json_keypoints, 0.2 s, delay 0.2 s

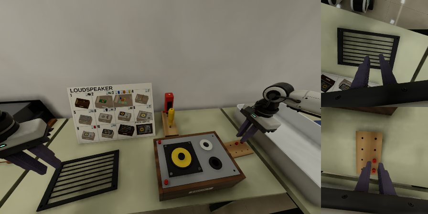R 386 -474 853, 0 0 -100, 100 -7 0, 18. L 360 299 950, 0 0 -100, -33 95 0, 24. Base. Camera 154 -16 1308, 76 -15 -63, -19 -98 0
{"right": {"points": [386.6, -474.8, 972.9, 367.3, -473.2, 852.9, 405.4, -475.7, 852.8]}, "left": {"points": [360.0, 298.5, 1069.9, 352.7, 319.5, 949.9, 367.1, 277.6, 949.9]}, "base": [0.0, 0.0, 0.000]}

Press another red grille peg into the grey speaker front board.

{"right": {"points": [386.8, -474.0, 957.0, 367.5, -472.4, 837.1, 405.6, -474.9, 837.0]}, "base": [0.1, 0.0, 0.000]}
